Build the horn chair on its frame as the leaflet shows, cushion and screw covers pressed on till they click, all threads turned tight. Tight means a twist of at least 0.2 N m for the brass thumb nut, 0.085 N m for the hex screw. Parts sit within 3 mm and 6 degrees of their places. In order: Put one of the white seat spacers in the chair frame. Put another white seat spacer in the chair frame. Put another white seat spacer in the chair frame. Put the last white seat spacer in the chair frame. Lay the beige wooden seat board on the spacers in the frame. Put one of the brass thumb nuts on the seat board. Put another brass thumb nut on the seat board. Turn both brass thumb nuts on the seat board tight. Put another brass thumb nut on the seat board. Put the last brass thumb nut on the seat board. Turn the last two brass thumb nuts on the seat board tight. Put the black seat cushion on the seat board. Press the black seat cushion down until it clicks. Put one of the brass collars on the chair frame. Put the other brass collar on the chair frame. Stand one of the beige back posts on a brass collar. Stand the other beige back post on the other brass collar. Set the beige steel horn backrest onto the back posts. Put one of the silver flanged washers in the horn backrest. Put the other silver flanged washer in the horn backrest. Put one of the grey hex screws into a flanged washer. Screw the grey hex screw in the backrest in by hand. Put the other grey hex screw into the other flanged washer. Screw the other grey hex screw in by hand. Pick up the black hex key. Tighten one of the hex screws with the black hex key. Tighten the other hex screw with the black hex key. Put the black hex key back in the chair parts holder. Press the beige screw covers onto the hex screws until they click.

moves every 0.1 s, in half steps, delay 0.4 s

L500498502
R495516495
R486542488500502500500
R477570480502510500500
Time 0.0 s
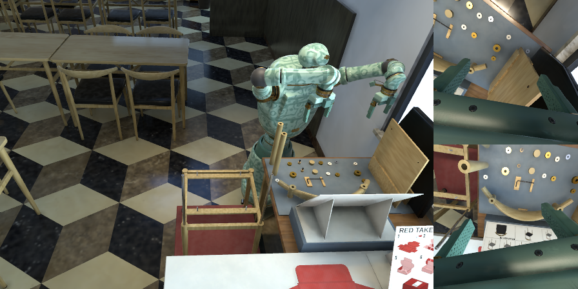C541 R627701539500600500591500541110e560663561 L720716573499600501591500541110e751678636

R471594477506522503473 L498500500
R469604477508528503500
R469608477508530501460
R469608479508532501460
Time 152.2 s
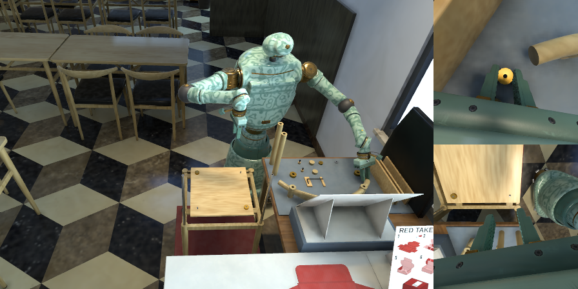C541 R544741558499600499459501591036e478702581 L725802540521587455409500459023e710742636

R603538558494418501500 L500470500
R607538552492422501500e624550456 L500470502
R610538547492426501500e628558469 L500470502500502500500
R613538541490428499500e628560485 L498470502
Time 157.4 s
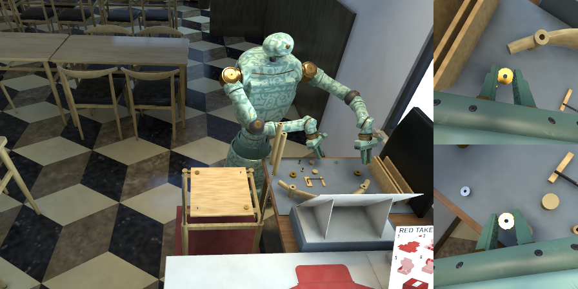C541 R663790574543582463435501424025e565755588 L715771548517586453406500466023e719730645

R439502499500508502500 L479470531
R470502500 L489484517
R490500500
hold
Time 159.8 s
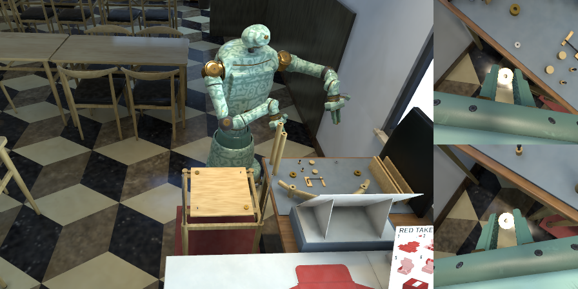C541 R619788609543582463434500425025e529763609 L690755608526587457414500448023e693722700

hold
R480486485 L494470501
R459476464 L486442500
R438482444 L460424494500504500500
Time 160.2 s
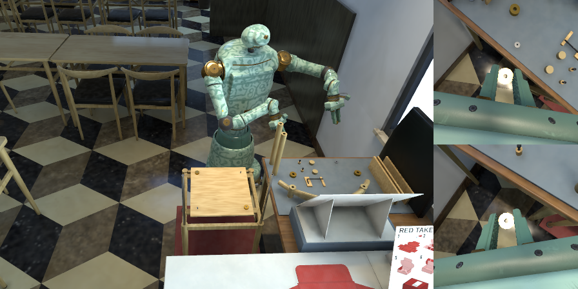C541 R618788609543582463434500425025e529763609 L690755608526587457414500448023e693722700

R422492430 L433426488500508500500
R414500424 L409446484500510500500
R414504424 L395472484500510500500
R414508424e399480485 L389494483500510500500
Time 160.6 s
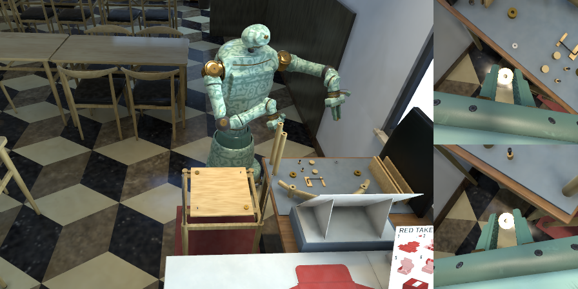C541 R611784602543582463434500425025e521762604 L687745608525587457414500449023e693719697

R415510422e400478493 L388510481500510500500
R415510422 L388520481500510500500
R414512424 L389526483502510500500
R412514424 L391532484502508500500
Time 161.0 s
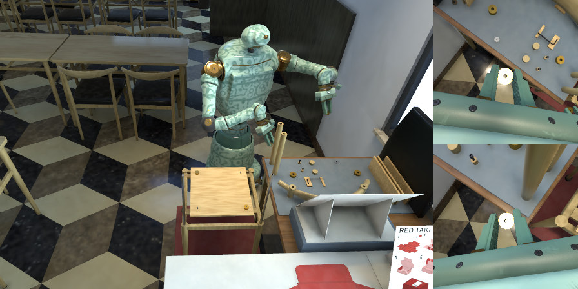C541 R592785586543582463434500425025e499757598 L665738604522586455410500456023e691716685

R414514424 L393536484500506502500
R414514424498500500500 L395538484498506502500
R414514424 L395540484500506502500
R414514424 L395542484500506500500e438524428
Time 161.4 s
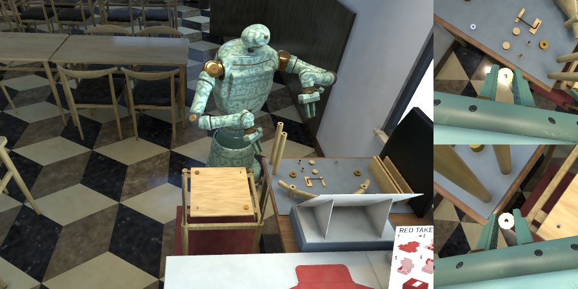C541 R573788570543582463434500425025e478750598 L641744601520587454408501462023e685717668

R414516426 L397544485e431528433
R414516426 L399546487500504502500e428528441
R420514429 L405542488500504502500e431526449
R436512444 L425536491e441524463
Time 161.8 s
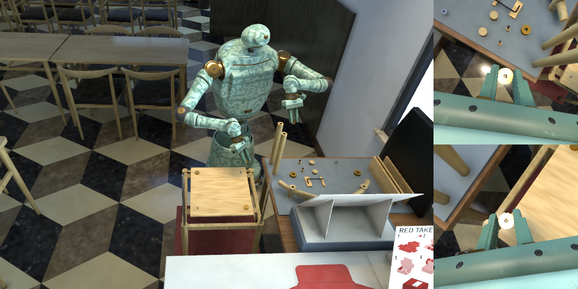C541 R555792553543582463434500425025e464742601 L619753597518587453406501465023e673720652

R453508461 L447526492e455520477
R475502478 L472512498e477512489
L492502501e494504497
L500500502500502500500
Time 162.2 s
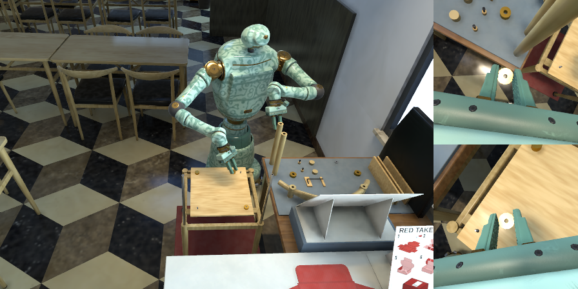C541 R538795538543582463434500425025e458737603 L599762594517587453406500467023e658726641

R500498502500500502500
hold
L500498500
B500499500
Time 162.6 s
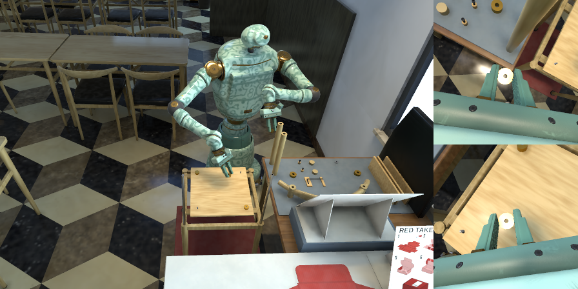C541 R535796535543582462434500425025e458737603 L595764594516587453405500468023e655727639

B501493504
B504482510
B508469516
B511458521
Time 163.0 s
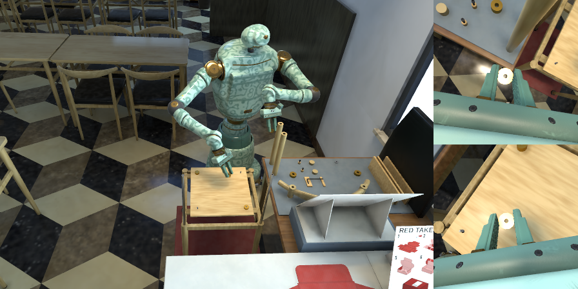C541 R535796536542582463434500425025e458737603 L595764594516587453405500468023e655727639

B513450526
B514445529
B515443531
B515444530
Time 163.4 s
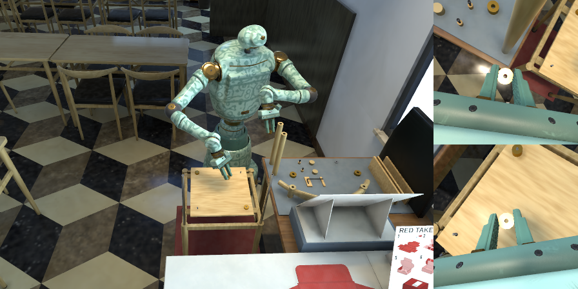C541 R532796527544582464438499422025e452737591 L590764588518587453407500464023e647727636

B514448527
B511456523
B509465518
B506477512
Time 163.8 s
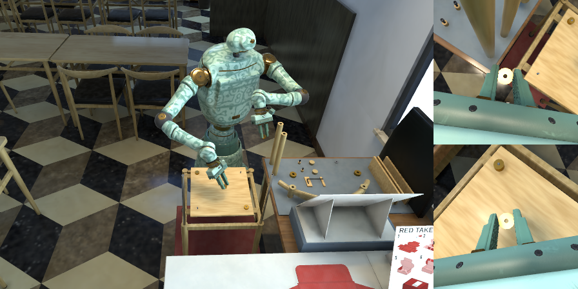C541 R528796510547582469445500416025e443737567 L580764576522587455410500455023e633727630

R502498502 B502490505
hold
hold
hold
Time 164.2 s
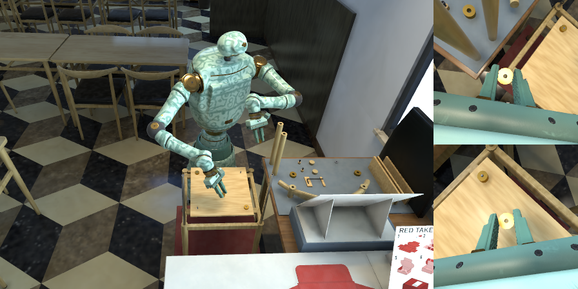C541 R526796499549582471450500414025e438737551 L574764568525587457413501451023e624727624

hold
R500504500 L500504500e507472495
R500512502e500514498 L500514502e517430484
R500522502e499522496 L500520502e515412480
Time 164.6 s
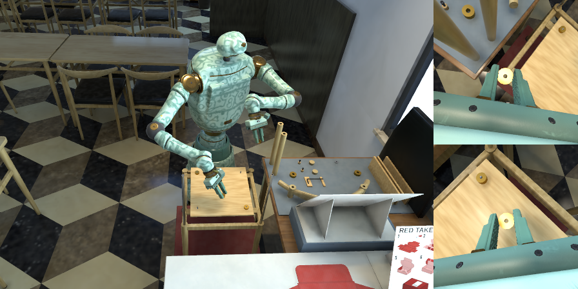C541 R526796500549582471450500414025e438737551 L574764568525587457413500450023e624727624

R500518500e497518495 L500516500e505416482
Le496428489
L499496504
R500496502
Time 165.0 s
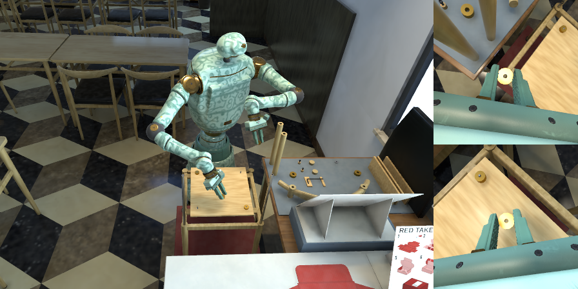C541 R526799500549583471450500414025e437740551 L574767568525586456413500450023e626716621

hold
hold
R472490486500508500500 L488504498
R446480472500522500500 L476512496500502500500
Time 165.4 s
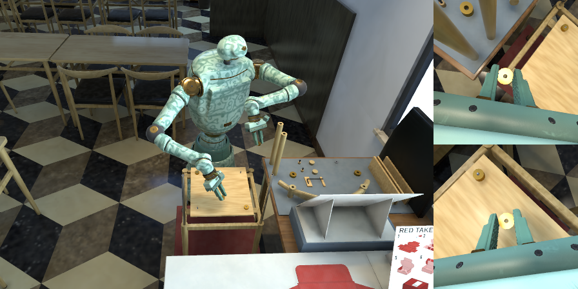C541 R526799500549582471450500414025e437740550 L574767568525587457413500450023e626707620

R436482466500548498500 L465518493
R442490467500574500500 L459524492500502500500
R454492473500590500500 L455530491
R463496478500594500500 L453534491498504500500
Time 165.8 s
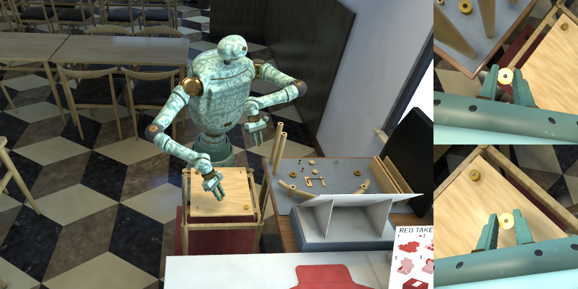C541 R521797496547582468443500418025e434738551 L572769567525587457413500451023e624708619

R468498485500596500500 L455540491498506500500
R471498490500596500500 L459544492
R473500494500594500500 L463546492500504502500
R474502498500594502500 L466550495
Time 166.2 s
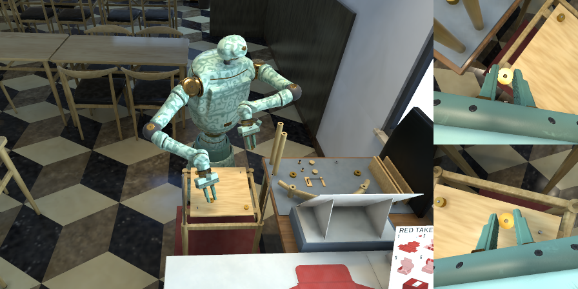C541 R510796490520583448406501465025e435740551 L562775565525587456412501452023e615712613

R477504503500596502500 L472554496
R481504505500594502500 L478556497500502500500
R483504508500594502500 L484552498
R486504510500594502500 L490546499
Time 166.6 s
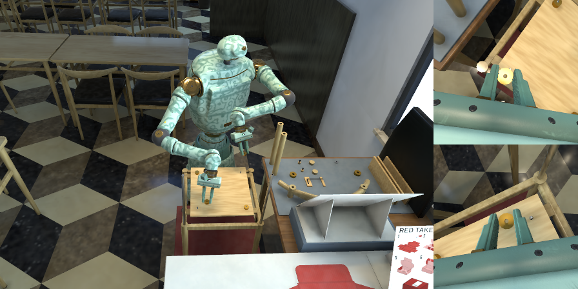C541 R503797489481583447406501535025e448748549 L554786563523587456411500455023e608720609

R488504510500594502500 L496536499
R492506513500594500500 L498528502
R496508514500586500500 L500518502
R498508512500574500500 L500512502
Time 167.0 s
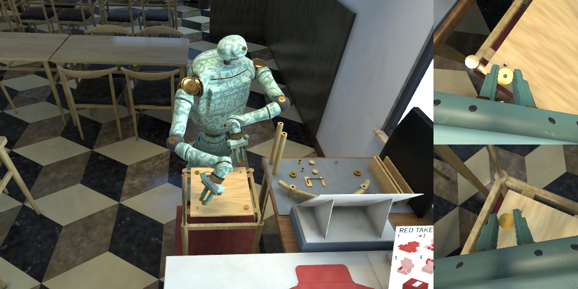C541 R499798489451583472451500587025e467753547 L550797563523587456411501455023e603728609

R499512508500546500500 L500508502
R497518504500518500500 L498508502
R498520500 L498508500
R498516498 L500508500
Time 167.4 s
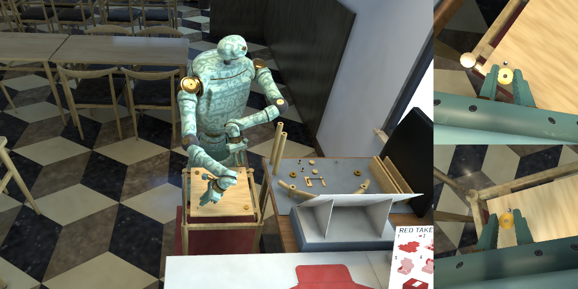C541 R498800492444583508513500599025e484748544 L550802563523587455410500455023e603731610

R500508500
hold
hold
R500500500
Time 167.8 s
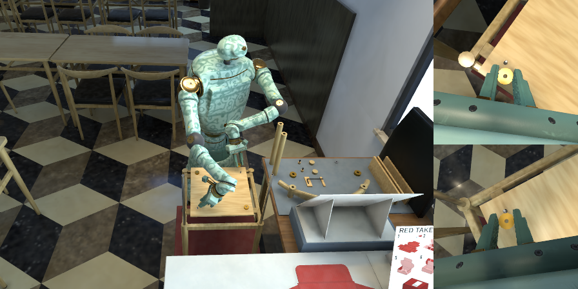C541 R498804492445582512521500598025e488746544 L550804563523587456411500455023e602732610

hold
hold
hold
hold
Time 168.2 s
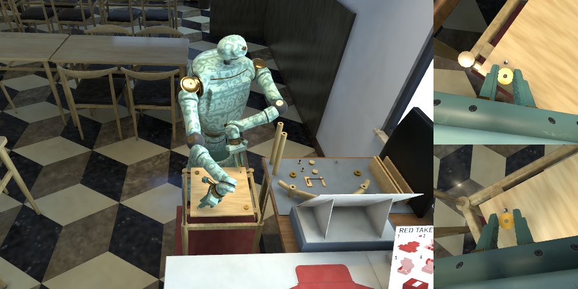C541 R498804492445583512521500598025e488746544 L550804563523587455410500455023e602732610

R498498502 L500500500
R493498503 L503500494
R491500503 L503502492
R490500500 L505502491
R490500500 L505502491
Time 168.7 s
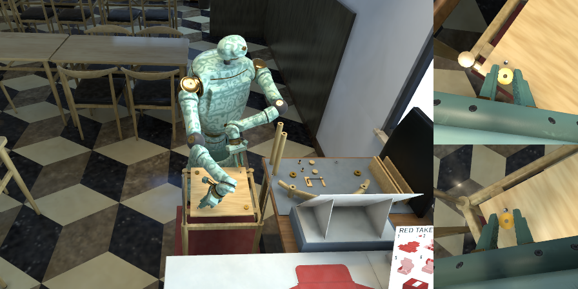C541 R498804492445583512521500598025e488746544 L550804563523587455411500455023e602733610

R490498502 L505502491
R491500503 L503502492
R491500503 L503502492
R490500502 L505502491
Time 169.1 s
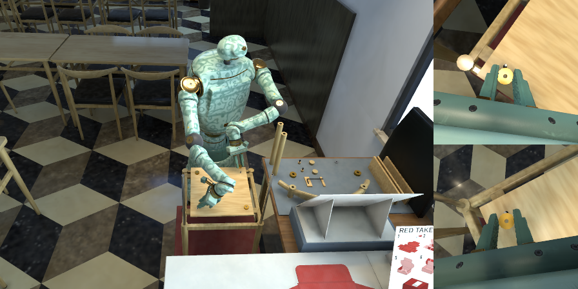C541 R496805492445583512521500598025e486748544 L551805560523587456411500455023e602733610

R490500502 L505502491
R492500501 L505502493
R492500501 L503502494
R496504501 L501506496
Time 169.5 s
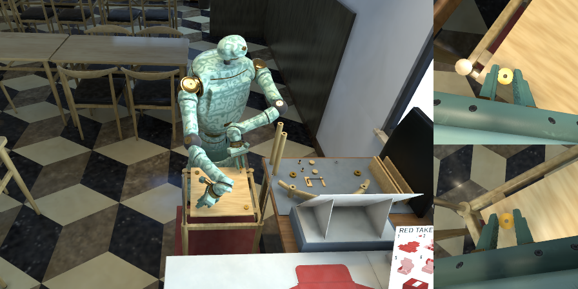C541 R494805492445583512521500598025e483749545 L552806558523587455410500455023e602733610

R498510502 L500510500
R500512500 L500510500
R502510500 L500510500
R500508500 L500510502
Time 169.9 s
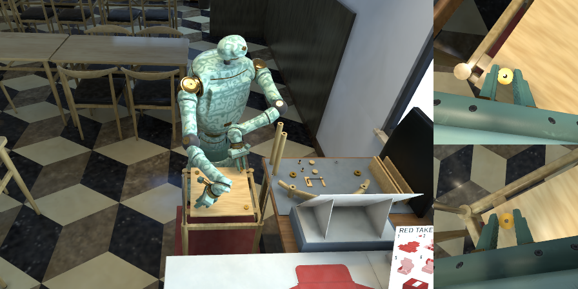C541 R492805492445583512521500598025e482749545 L553807557523587456411500455023e602734610

R500510502498500500500 L500510502
R500510500 L500510500
R500508500 L498508500
hold
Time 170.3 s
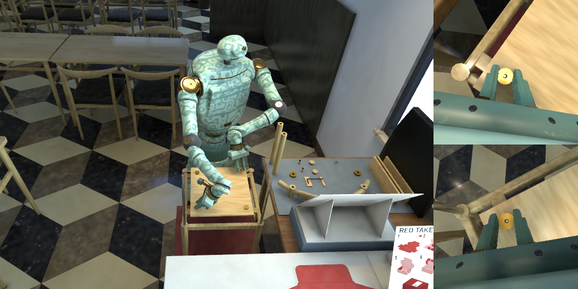C541 R492808492445582512521500598025e483749545 L553810557523587455410501455023e601735610

R500498502
hold
hold
hold
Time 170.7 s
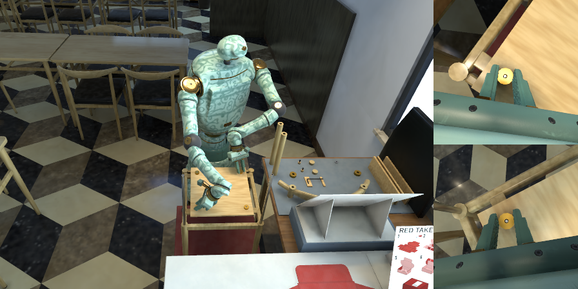C541 R492810492445583512521500598025e484749545 L553811557523587456411500455023e601736611

hold
hold
R500498502500500500510 L500498500500500500511
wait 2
L500498502
R500500500
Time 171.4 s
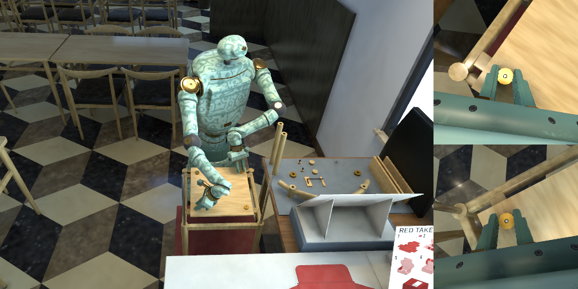C541 R492810492445583512521500598025e484749545 L553811557523587456411501455023e601736611

R502500500499500492500 L500500502505502505500
R502500500497500481500 L500500502513502508500
R502502500494500471500 L499500504523500511500
R502502498493500467500 L497502504528500512500
R504502499491500464500 L497502504530500515500
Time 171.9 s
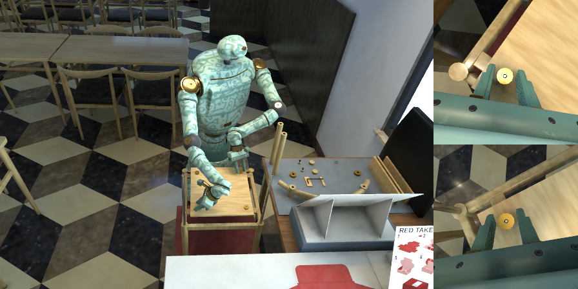C541 R492810492445583512521500598035e482750545 L553811557522587456410500456034e601736611

R504502499491500462500 L497500506530500515500
R504500499493500463500 L497500506528500514500
R504502501493500463500 L497502504528500514500
R504502501493500469500 L499502504524500514500
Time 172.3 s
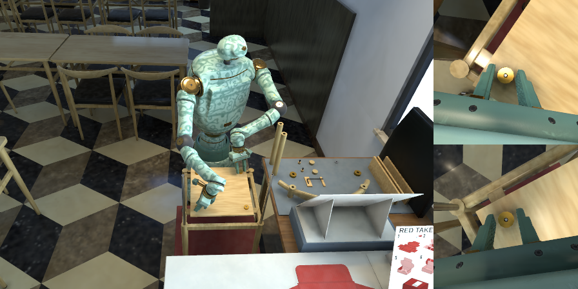C541 R493810492464593507521500598035e469753547 L553812557514595472410501456034e602735611

R502500498494500475500 L499500504519500511500
R502498500496500485500 L500498502511500506500
R500498500499500494500
hold
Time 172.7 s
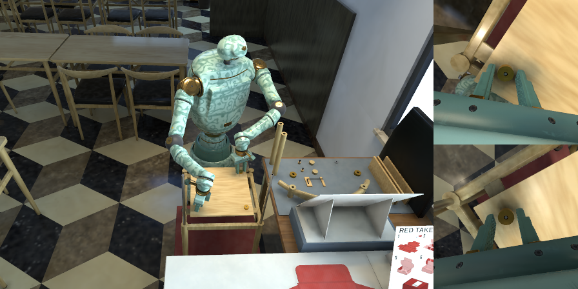C541 R494811492491600502521500598035e456755551 L552812558504600493410500456034e600736610

hold
R499500504500500500465 L500500502500500500466
R497500506500508500500 L500500500500506500500
R495500503500544500500 L500500500500538500500
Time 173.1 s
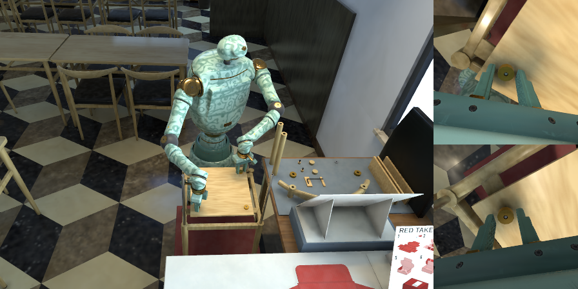C541 R494811492500600500521500598035e454756552 L552812558500600500410500456034e599737610

R495500503500584500500 L500498500498572500500
R497500504502604500500 L500498500498590498500
R497500504502608500500 L500498500500594498500
R497500504500606500500 L500498500500592500500
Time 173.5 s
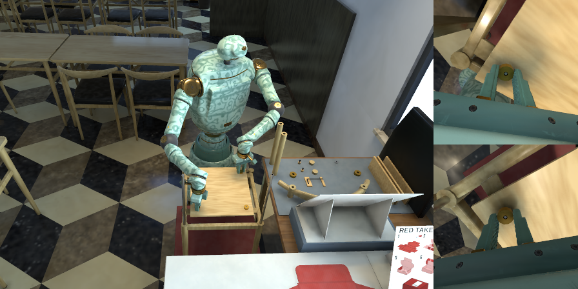C541 R494811492500600500527500596025e453756552 L552812558500600501408500461023e599737610

R497500506500606500500 L500498500500592500500e500502502
R499500506502608498500 L498498500500592500500
R499500506502608498500 L498500500500580500500
R499500506502606498500 L498498500498508500500
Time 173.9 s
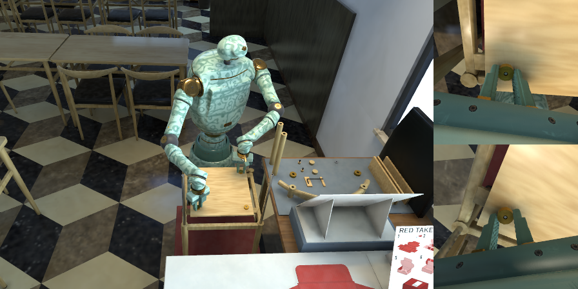C541 R494811492500600499586500551025e454756552 L552812558500600501403500526023e598739611

R501500506500598498500 L498498500498440500500
R501500506500562498500 L498498500498442500500
R501500506500524498500
hold
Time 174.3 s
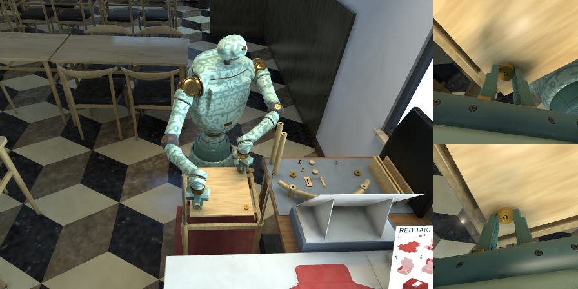C541 R494811492500600499597500474025e454756553 L552812558500600500433500575023e598740611

hold
R501502506502544498500 L498500500498452502511
R501502506502588498500e508510503 L498500500498408502500e501488494
R503502505500606498500 L500498500500392500500
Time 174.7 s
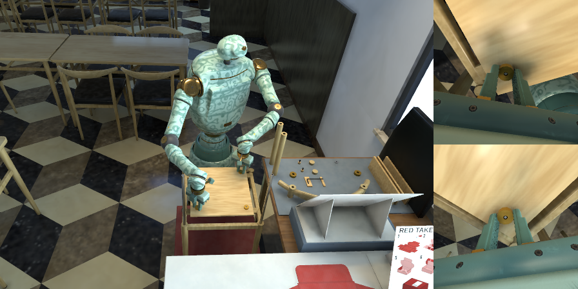C541 R494811492500600499580500440025e454757553 L552812558500600500414500551023e598739611

R503502505500592500500 L500498502500390500500
R503502505500518500500 L500498502498390500500
R504500503500438500510 L500500500500390500500
R504500503502400500500 L500500500500392500500
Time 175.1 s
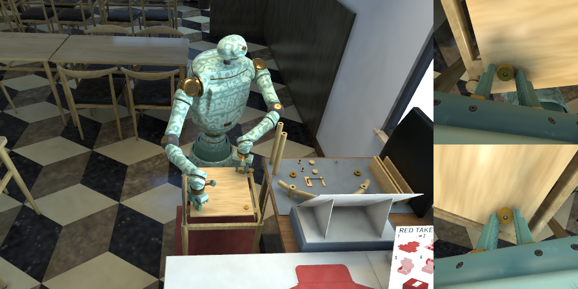C541 R494811492500600500549500413025e455758553 L552812558500600500401500510034e598738610

R501500504502392500500 L500498502500392500500e501486496
R498500502500392500500 L500498502500392502500
R500500502500392500500 L500498500500392502500
R500500500500392500500 L500500502500392500500
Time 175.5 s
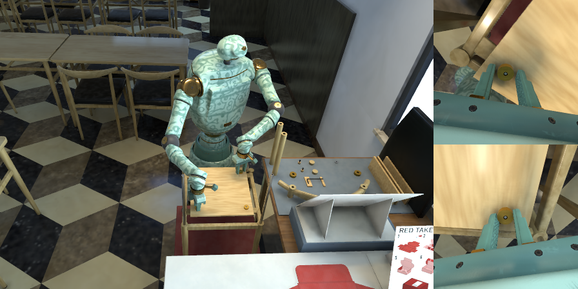C541 R494811492500600500553500415035e455758553 L552812558500600500425500434034e598736610

R500498500500392500500 L500500502500390500500e497482493
R500498500500394500500 L500498500500390500500
R500498502500394502500 L500498500500392500500
R500498502500392502500e502502500 L500498502500392500500
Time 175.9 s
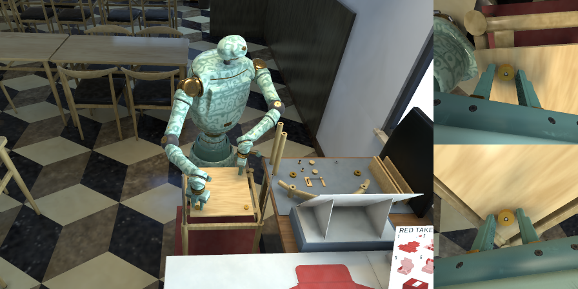C541 R494811492500600500598500480035e454757553 L552812558500600500497500400034e598734609

R500498500500392500500 L500498502500392502500
R500500500502394500500 L500498502500392502500
R498498500500394502500 L500500500500390500500
R500498500500392502500 L500500500500392500500e493480493
